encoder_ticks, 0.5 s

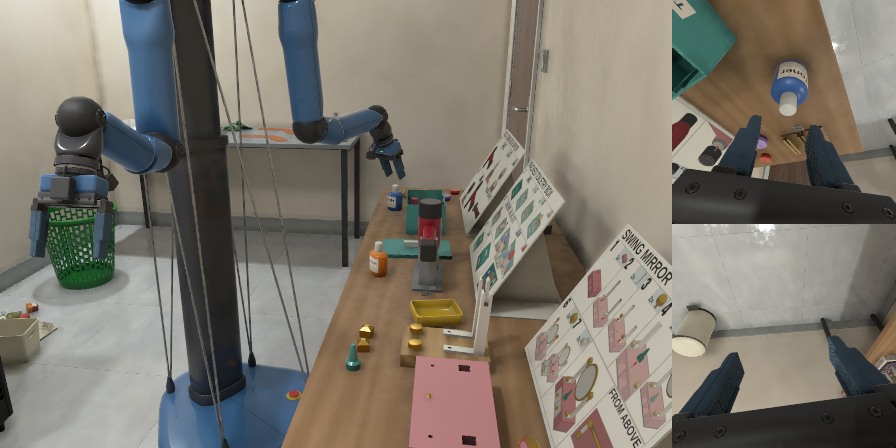R joints 52 -6 123 0 -92 -3, 325 -527 1011, 27 -34 -90, 76 65 -2, 94. L joints 95 0 96 4 -71 -10, 59 661 891, 4 42 -91, -100 8 -1, 50. Torso joints 801. Base. Camera 1242 -835 1336, -67 68 -31, 72 70 -1
2638,1983,3448,2050,1006,2015,94,3126,2043,3137,2098,1242,1938,50,801,0,0,2048

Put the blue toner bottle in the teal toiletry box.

2638,1983,3448,2050,1006,2015,94,3127,2045,3055,2098,1327,1936,50,801,0,0,2048
